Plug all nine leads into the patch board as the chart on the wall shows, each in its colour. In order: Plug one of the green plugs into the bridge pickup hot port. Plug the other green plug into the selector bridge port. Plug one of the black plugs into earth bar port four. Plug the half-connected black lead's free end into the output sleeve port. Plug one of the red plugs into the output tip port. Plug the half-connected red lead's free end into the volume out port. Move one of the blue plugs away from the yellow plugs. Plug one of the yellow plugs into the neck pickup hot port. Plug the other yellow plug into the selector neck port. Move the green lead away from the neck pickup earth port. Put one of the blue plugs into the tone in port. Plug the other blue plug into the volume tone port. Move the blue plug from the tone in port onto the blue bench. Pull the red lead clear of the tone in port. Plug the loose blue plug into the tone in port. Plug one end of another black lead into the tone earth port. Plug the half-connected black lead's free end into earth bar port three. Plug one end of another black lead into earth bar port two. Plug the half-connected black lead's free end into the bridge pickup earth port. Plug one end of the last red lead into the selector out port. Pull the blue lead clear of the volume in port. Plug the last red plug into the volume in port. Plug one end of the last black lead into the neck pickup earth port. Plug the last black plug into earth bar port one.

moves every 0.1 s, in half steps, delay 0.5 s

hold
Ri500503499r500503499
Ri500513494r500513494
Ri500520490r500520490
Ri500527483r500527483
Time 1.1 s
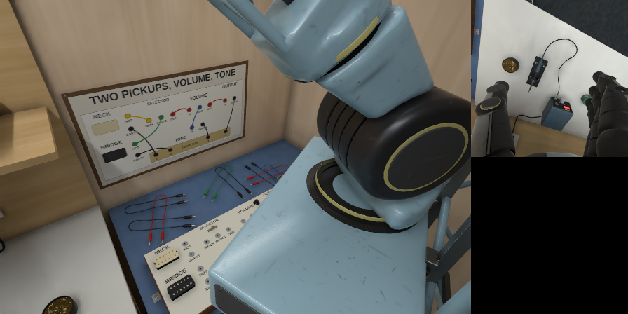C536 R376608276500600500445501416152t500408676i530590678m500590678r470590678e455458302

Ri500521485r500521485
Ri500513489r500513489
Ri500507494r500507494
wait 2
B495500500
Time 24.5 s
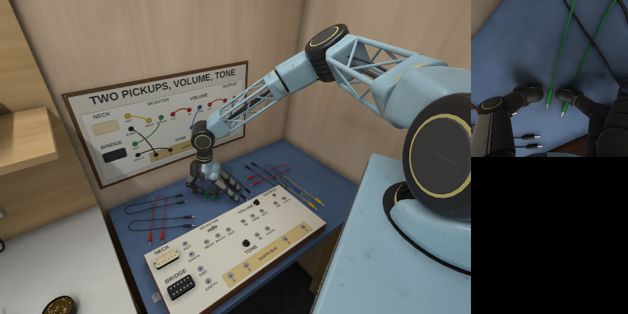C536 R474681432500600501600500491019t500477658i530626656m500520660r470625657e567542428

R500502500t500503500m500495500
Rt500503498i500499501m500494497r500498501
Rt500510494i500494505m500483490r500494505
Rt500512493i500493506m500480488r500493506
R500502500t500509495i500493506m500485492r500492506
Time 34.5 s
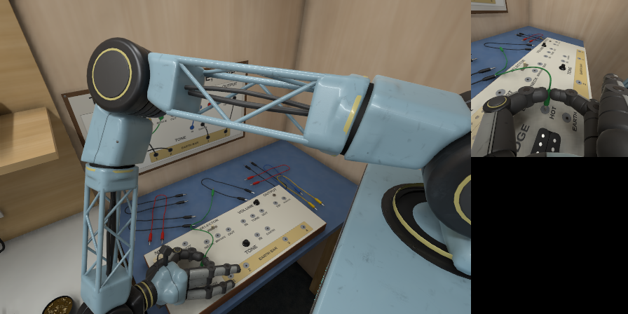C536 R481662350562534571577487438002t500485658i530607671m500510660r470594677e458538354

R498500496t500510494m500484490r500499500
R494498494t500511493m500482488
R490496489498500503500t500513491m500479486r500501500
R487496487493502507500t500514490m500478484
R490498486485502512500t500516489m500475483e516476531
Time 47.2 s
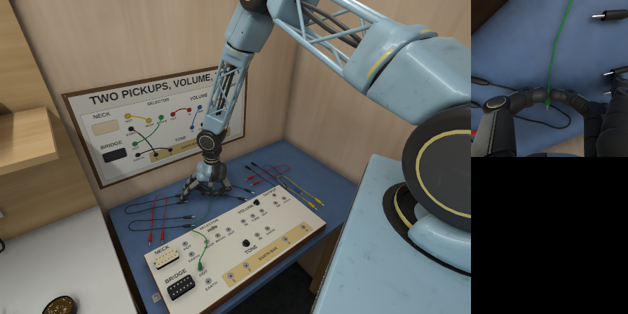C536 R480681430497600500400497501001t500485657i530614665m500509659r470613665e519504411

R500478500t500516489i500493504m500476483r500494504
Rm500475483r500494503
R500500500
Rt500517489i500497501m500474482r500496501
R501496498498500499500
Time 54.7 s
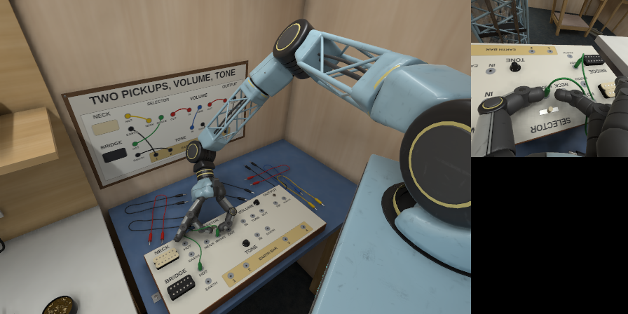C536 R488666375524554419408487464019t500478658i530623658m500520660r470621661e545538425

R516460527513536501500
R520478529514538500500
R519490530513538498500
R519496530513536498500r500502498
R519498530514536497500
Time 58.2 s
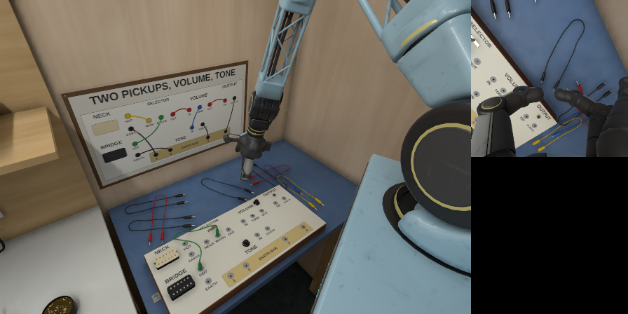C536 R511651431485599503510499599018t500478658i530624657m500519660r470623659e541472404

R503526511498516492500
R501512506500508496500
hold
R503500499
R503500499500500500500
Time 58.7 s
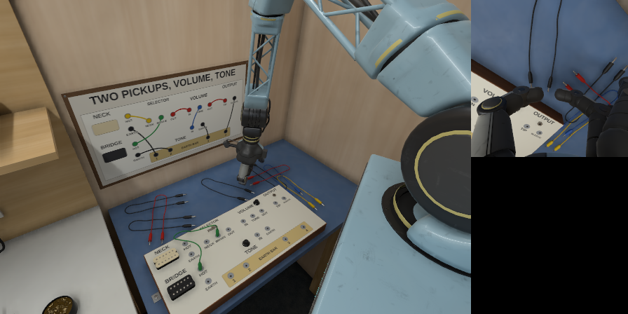C536 R514665438497600500539501592018t500478658i530624657m500519660r470623659e521485404

R500504500
R499516497500504500500
R502532497500506500500
R502546497500508500500
R501552498500508500500
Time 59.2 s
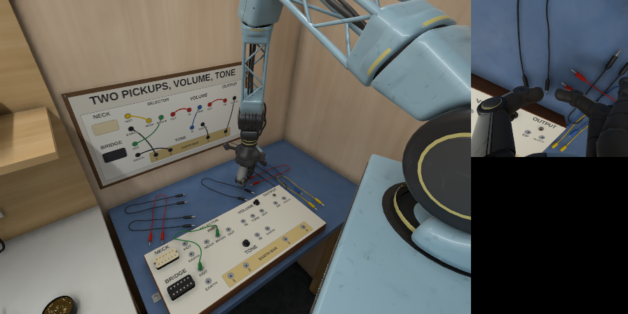C536 R515667439500600500544500590018t500478658i530624657m500519660r470623659e518487403

R498544499
R500532500
R500520500
R501514498
hold
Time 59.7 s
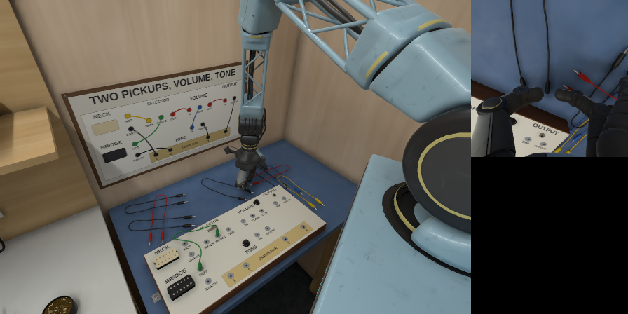C536 R515674438500600500548500588018t500478658i530624657m500519660r470623659e518495407

R500506500
Rm500501501
Rm500501501
Rt500501501m500499501r500502498
R498504499t500505501m500496501
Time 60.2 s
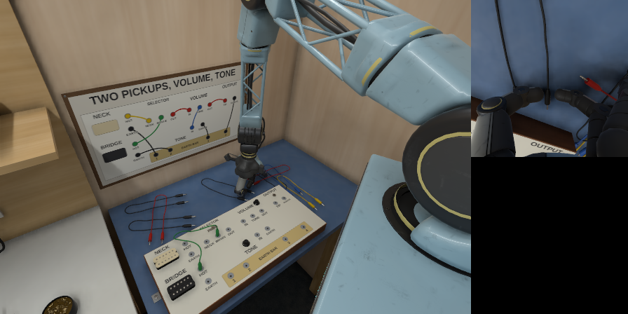C536 R515681438500600500549500587018t500478657i530624657m500519660r470623659e518499408

R497504501
R497506501m500495500
Rt500503500m500495500
Rt500503501
R499508502m500496501
Rt500502499i500499501m500495498r500502498
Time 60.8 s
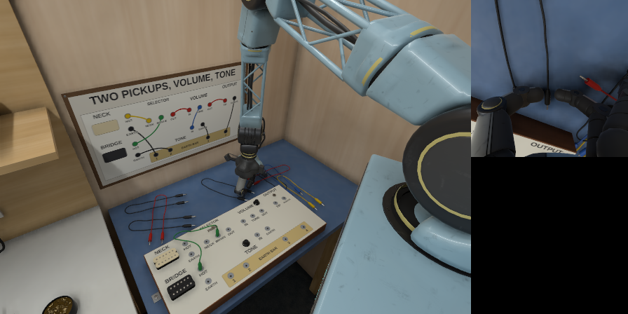C536 R515681438500600500549500587014t500480657i530624657m500517660r470622659e518499408

Rt500509495i500495504m500484491r500499501
R500508500t500516490i500493506m500475483r500495504
Rt500514492i500493506m500477485r500492506
Rt500512493i500492506m500481488r500491507
Rt500510495i500492506m500484491
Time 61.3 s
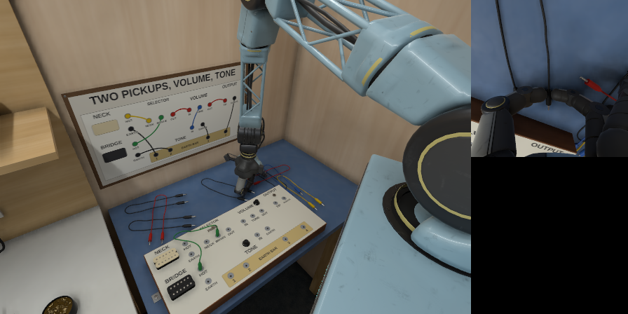C536 R515681438500600500549500587006t500483658i530625657m500512660r470622659e517500408

R501502498t500508496i500492506m500487493r500492506
R501498498t500506498m500491496r500494505
R499490497t500504499m500493497r500496503
R499480497t500505498m500492496r500498501
R500470500t500506497i500495504m500491495r500501499
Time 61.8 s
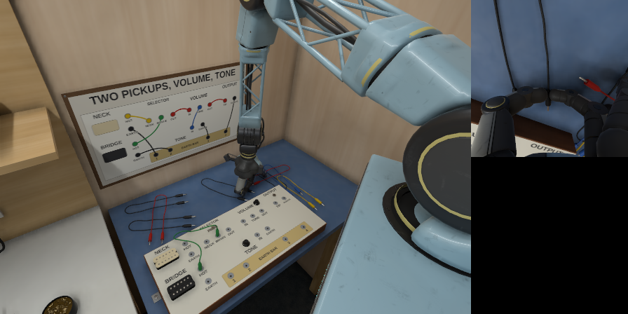C536 R515681439501600501549498587003t500484656i530621659m500510658r470619662e516500408

R502466501i500496503m500490495r500499500
R500476500t500507497i500494504m500489494r500495503
Ri500492505r500492505
Rt500508496i500492505m500488493r500492505
Ri500492505m500487493r500492505
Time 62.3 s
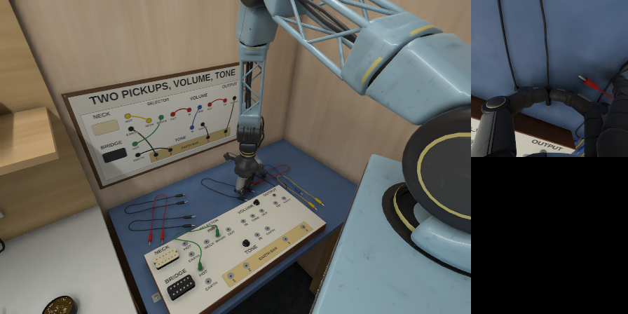C536 R514678438501600501549499587002t500484657i530615664m500510659r470614666e517497407

R500498500i500492504m500487492r500492505
R500482500i500492504r500492504
R500462500500502500500
R499438497501504503500
R500422496503508507500i500497501r500497501
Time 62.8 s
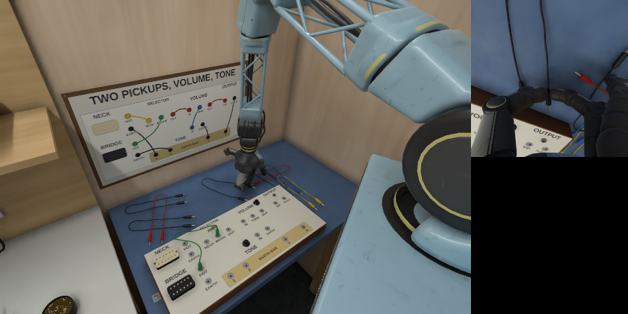C536 R515674438500600500549500587002t500485658i530605671m500510660r470606670e517493406

R499406494506512509500
R496394491509518512500t500510494m500484490
R492388483509520515500t500511493m500481488
R492386479511522516500t500512493i500501500
R490388478511522516500t500513493i500503499m500480487r500502499
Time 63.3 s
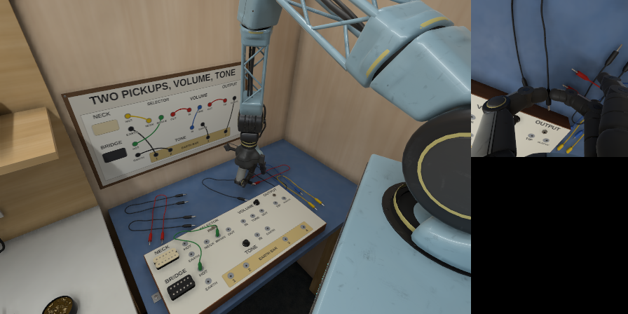C536 R514664438499600501551500586002t500485658i530596675m500510660r470597675e520483402

R489388476512522515500t500513492i500504499m500479486r500503499
R488388474512522515500t500514492i500504498m500478486r500504498
R488388474514522516500m500477485r500504499
R488388474515522514500t500514491m500477484
R487388475513522513500t500515490m500476483r500501500
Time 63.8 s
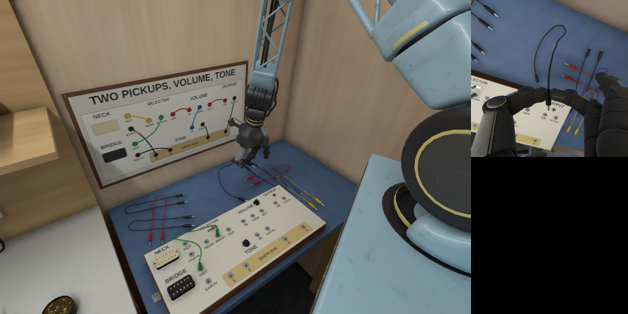C536 R513636435488599511565499576002t500485658i530595676m500510660r470595676e538456390

R484390473514522511500
R485390474516524512500t500516490i500499501m500475482
R487392475517522511500
R487394475517522511500t500516489i500498501m500474481r500499500e511448377
R483400475516520508500e513458381
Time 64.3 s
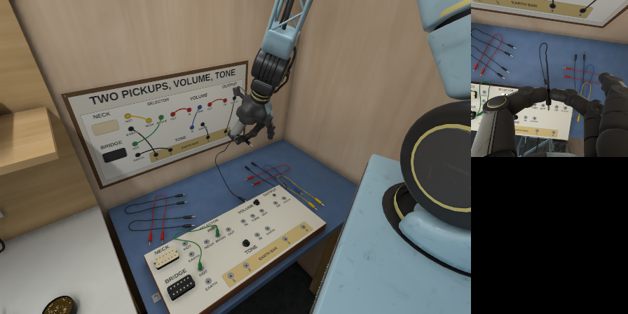C536 R510607428479594527579500561001t500485658i530599674m500510660r470601674e554434369

R486404477515518507500t500517488i500498501m500473479r500498501e513466388
R489404479515520507500i500498501m500472479r500497501e516472387
R488402478517520506500
R487406475517520503500
R488412478518522504500i500498501r500498501
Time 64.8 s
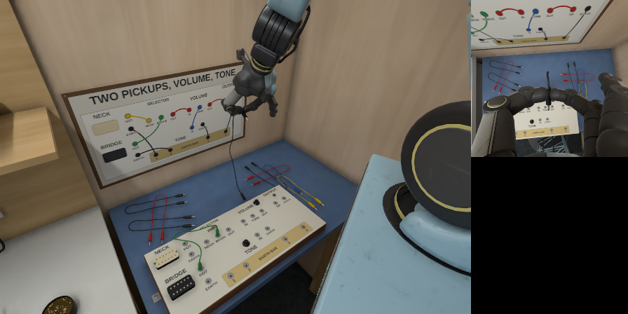C536 R506581423478587544589500545001t500485658i530599675m500510660r470600674e558422344

R488424481518522504500
R490442486520522503500
R491460492518520502500
R494480499
hold
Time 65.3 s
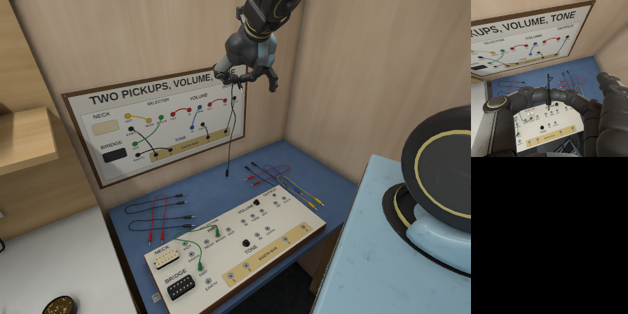C536 R503553416483577561596500527001t500485658i530596676m500510660r470596676e565414312

hold
hold
hold
R519502512509510501500
R536502525516520501500
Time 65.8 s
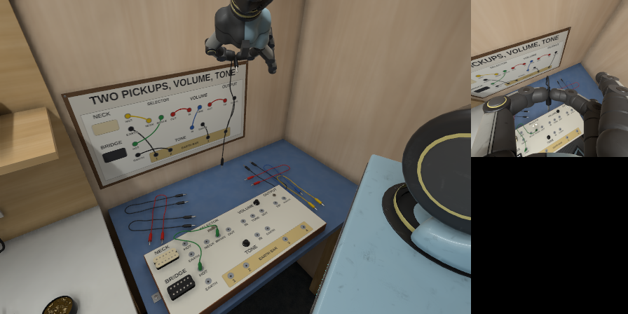C536 R501542414491568572599500512001t500485658i530595676m500510660r470594676e567414306

R542502531521524501500
R541502533521522501500
R542502531522522499500
R545502533523524498500
R560502544521524497500
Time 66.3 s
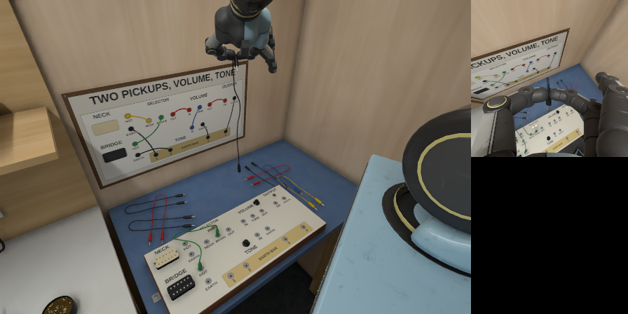C536 R502542415493567574600500510001t500485658i530595676m500510660r470594676e566414307

R575504558521524497500
R587502564521524497500
R589502565520524494500
R585502565518524494500
R585502565512524496500
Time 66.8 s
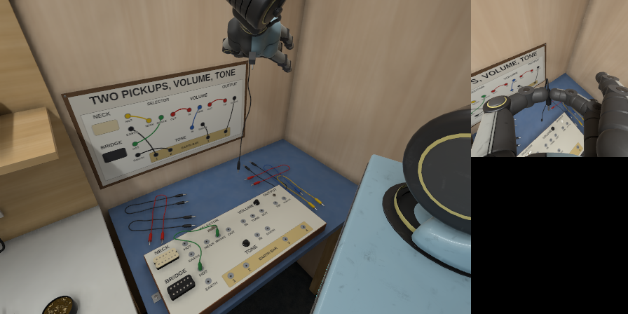C536 R515542425511551585599500487001t500485658i530595676m500510660r470594676e560416319

R588502567507524497500
R588500567503524499500
R586500566501524498500e510514549
R583500563501522498500
R569500552500522500500
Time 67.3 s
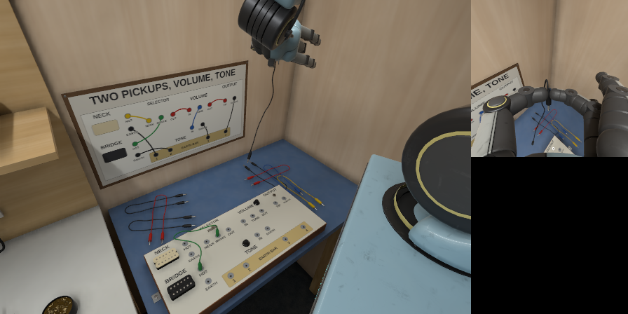C536 R535542440529537588595500469001t500485658i530595676m500510660r470594676e556418332

R553500540500524500500t500516490i500499500m500474481
R541500533500524500500t500517488m500472478
R541504533500522500500t500516490m500474481
R542518535500522500500t500513492i500498501m500478485r500498501
R539538532500524500500t500510494i500496502m500483489r500495502
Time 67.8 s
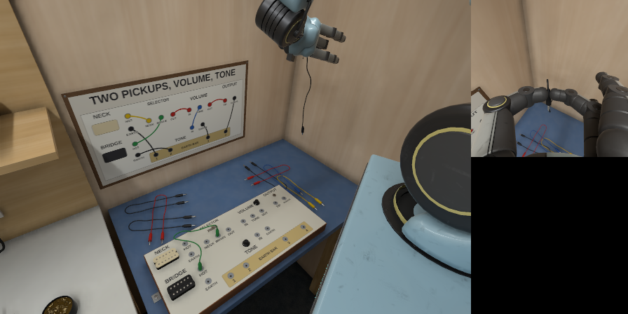C536 R558542457547534581587500450001t500485658i530595676m500510660r470594676e557422345

R522560521501524498500t500508495i500498501m500486491r500497501
R505578510501522498500i500501500r500499500
R496596502500522500500t500509495m500484490r500502499
R497608501500522500500t500508495i500502499m500486491r500503499
R498616499500522500500t500510494i500501499m500483489e466584597
